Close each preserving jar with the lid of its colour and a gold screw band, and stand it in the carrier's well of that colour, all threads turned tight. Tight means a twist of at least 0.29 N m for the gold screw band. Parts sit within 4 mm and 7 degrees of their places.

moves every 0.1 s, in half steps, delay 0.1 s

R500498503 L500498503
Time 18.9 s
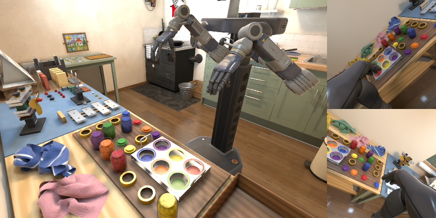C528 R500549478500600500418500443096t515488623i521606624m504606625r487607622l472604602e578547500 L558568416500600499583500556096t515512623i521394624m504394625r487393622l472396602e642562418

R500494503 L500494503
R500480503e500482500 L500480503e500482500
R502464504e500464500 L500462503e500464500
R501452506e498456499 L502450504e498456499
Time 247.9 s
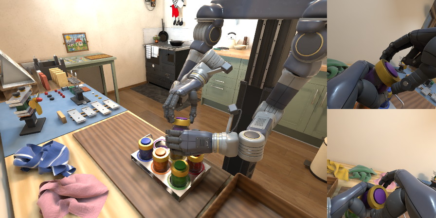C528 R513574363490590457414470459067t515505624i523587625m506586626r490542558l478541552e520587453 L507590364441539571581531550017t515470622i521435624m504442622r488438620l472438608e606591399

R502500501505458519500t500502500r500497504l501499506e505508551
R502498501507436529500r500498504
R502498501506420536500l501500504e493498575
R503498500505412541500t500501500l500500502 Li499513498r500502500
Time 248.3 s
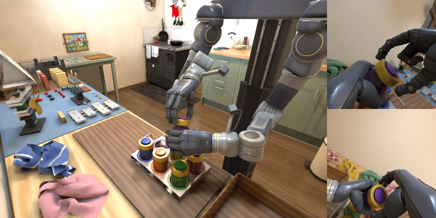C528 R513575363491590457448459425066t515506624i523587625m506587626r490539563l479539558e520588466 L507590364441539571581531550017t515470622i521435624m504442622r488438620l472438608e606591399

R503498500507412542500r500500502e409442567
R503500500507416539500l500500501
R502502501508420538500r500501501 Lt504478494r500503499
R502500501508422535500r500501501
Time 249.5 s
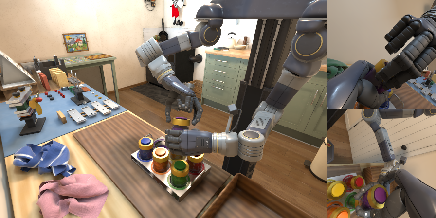C528 R513575363493590458600508501066t515507624i523587625m506587626r490540566l479539560e478539454 L507590365441539571581531550018t516471622i521433625m504442622r488439620l472438608e606591399

R504498501509406546500e505436406
R503498503509408543500
R503498503508416540500e518446424
R503500503508430535500t500502500i500499500m500499499
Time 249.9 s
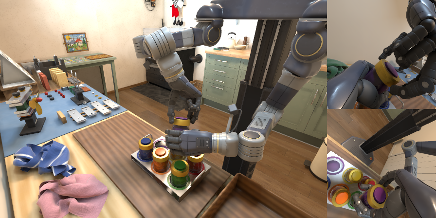C528 R514574363493591458569535564066t515507624i523587625m506587626r490540566l479539560e480526436 L507590364441539571581531550018t516471622i521433625m504442622r488439620l472438608e606591399

R502500501505452522500t500507500i500497500m500497499r500500499l500500499
R502500501503474513500t500502500i500499500m500499500r499500500l500499500
Ri500499500m500499500
Rr500500501
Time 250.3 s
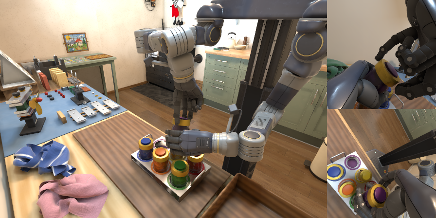C528 R514575363492591459547540579061t515510624i523585625m506586625r490540566l478539559e482523431 L507590364441539571581531550018t516471622i521433625m504442622r488439620l472438608e606591399

Rl501500500
Rt500499500
R502498501500500500500t500502500m500499500
R500498503t500508500i500496500m500496500r500500499l500500499
Rt500507500i500494500m500494500r499500500l500501500
R500500503t500511500i500488500m500488500r499500500l500501500
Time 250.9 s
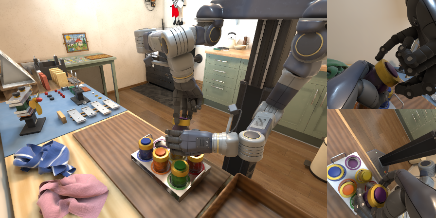C528 R513574363492591459547540579055t515513625i523582625m506582625r490540566l479539559e482523431 L507590364442539571581531549018t516471622i521433625m504442622r488439620l472438608e606591399

Rt500498500i501496500m500488500l500500501
Rt500510499i500496500m500497499r501500499l500500499
Rt502525495i499492498m500493497r501500497l500500497
R500498500t503539490i498486497m500488495l501500497
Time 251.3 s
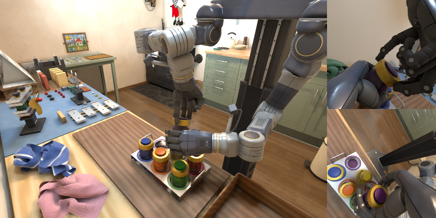C528 R513575363492591459547539579052t515513624i524580626m506579625r490540565l478539558e482523431 L507590364442539571581531549018t516471622i521433625m504442622r488439620l472438608e606591399

R502498501498508496500t503536491m500486496r500500497l501501497
R502498501497528487500t503536490i498481497m500482495r500500497l501501498e492510519
R502500501496550476500l501500498
R500500503492572465500r500500497l500500498e483542556 Lt503478494r500503499
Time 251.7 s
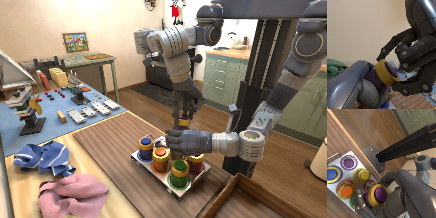C528 R513575363493591459566535566050t514515624i524580625m506580625r490540561l479540555e481526435 L507590364442539571581531549018t516471622i521434625m504442622r488439620l472438608e606591399

R500500503490584461500
R500500503490588458500t505535490r500500497l500500498e488556581
R503498503490588458500
R502498501490588458500r500501498l500501498e505562589
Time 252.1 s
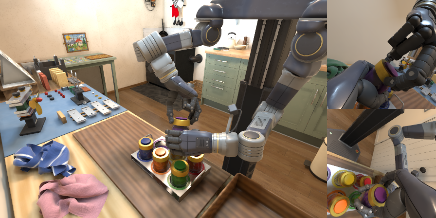C528 R513575363493590458598515516050t514515624i524580625m507580625r491540559l479540553e478535448 L507590364442539571581531549018t515471622i521434625m504442622r488439620l472438608e606591399

R502498501492576462500
R502498501495554475500
R503500500496536483500r499501499l500501499e508520535
R503500500497530485500
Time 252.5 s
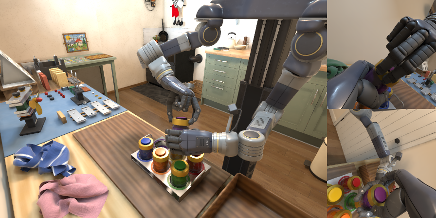C528 R513575363493590456592490463050t516515624i524580625m507580625r490541557l478541552e480547466 L507590365442539571581531549018t516471622i521434625m504442622r488439620l472438608e606591399

R503498500499528486500
R503498500497528487500r500502499
R503500503496540483500
R500500503494560472500e519526549
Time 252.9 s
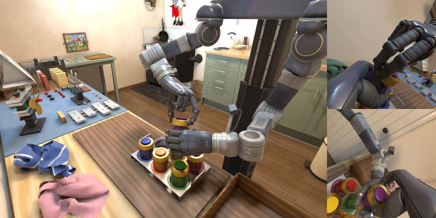C528 R513575363492590457578478442050t516515624i524580625m507580625r490543556l478542551e482551472 L507590364442539571581531549018t516471622i521434625m504442622r488439620l472438608e606591399

R502500501492574465500
R503500503492576465500e541558536
R504500501492574465500
R504500498492576462500
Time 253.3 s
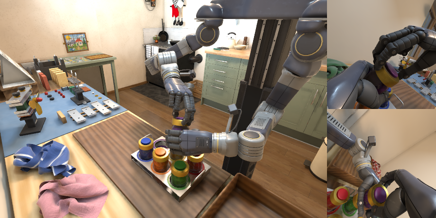C528 R513575363492589456528460413050t516515624i524580625m507580625r490543556l478542551e491563480 L507590365442539571581531549018t516471622i521434625m504442622r488439620l472438608e606591399

R501498498492578462500
R501498498492582462500
R501500498493586461500 Lt502479494r501503499
R502500501494580464500
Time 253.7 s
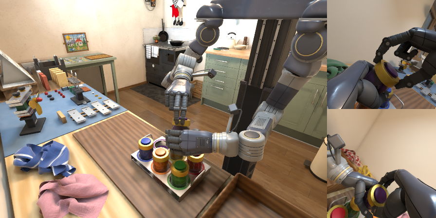C528 R513575363492589456461456419050t515514624i524579625m506579625r490543556l478542551e516586470 L507590364442539571581531550018t516471622i521434625m504442622r488439620l472438608e606591399

R500500503494568469500
R499502502496558473500e502500444
R499500502496556476500
R499498502497544482500
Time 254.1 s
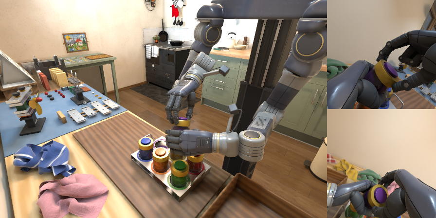C528 R513575363491589456424465445050t513514624i524579625m507579625r490543556l478542551e522588461 L507590365442539572581531549018t515471622i521434625m504442622r488440619l472438608e606591399

hold
Rt512537490i497484497
hold
Rt514537490m498483496
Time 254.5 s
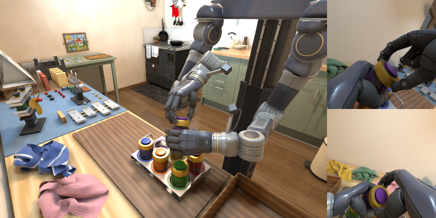C528 R513575363490589456416469456049t509514624i525578625m507579625r490543556l478542551e520587455 L507590365443539572582530549018t515471622i521434625m504442622r488440619l472439608e607591398

R497500503502500501500 Lt501489498i499507499r500501499l501501500
R499500502502494504500 L503498497t500501500i500501500r500501500l500499500
R499500502502490507500t514537490 Lt500501500i500499500m500498500r500498500l500498500
R499498502504490508500 L504498498t500502500i500498500m500497500r500497500l500496500
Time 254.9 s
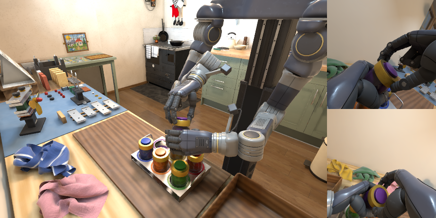C528 R513575363490589456419467451050t518513624i524578625m505577625r490543556l478542551e521588457 L507590365443539572582530549021t515473622i521432625m504442622r488440619l471438608e607591398

R500498503503492505500t506538490m500486496 Lt500503500i500497500m500495500r500495500l500496500
Rt501538489 L503498500t500508501i500492500m500487501r500489501l501488501
Rt498538489m501488496 Lt500520501i500482500m500482502r500483502l499479501
Lt500525501i500473499m500477503r500477502l501475500
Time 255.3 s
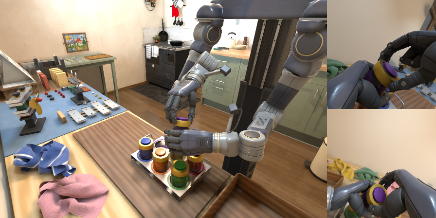C528 R513575363490590457422466448049t523514624i523579625m505576625r490543556l478542551e521588458 L507590364442539571581531549033t515478623i521426625m504433623r488432620l471430609e606591398

Rt498537490i498482497m501487496 Lt500518501i500484500m500481502r500483502l501484499
Lt500508501i500495500m500485501r499486500l502490498
L505498497
Rt499536490m501485496 L515494489
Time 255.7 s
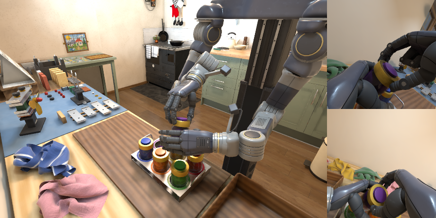C528 R513575363490590457422466448050t519515624i523580625m505578625r490543556l478542551e521588458 L507589364442539571581531549076t515499624i521407625m504409626r488409622l473408608e606591399

R500496503502498501500 L530488470
R498496509505492504500 L545482449
R492494519511484506500 L559478434
R483492530516474508500e480492525 L566476425
